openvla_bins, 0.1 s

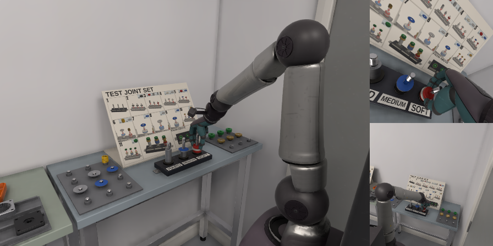R 51 87 956, -3 95 32, -49 -29 82, 27, tips 15 26 124, 24 69 125, 6 67 125, -10 43 57, -21 41 52. Base. Camera 428, 3 -95 -32

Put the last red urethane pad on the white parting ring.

128 128 128 128 128 128 32 129 127 128 128 128 128 128 129 128 128 128 128 128 128 128 128 128 128
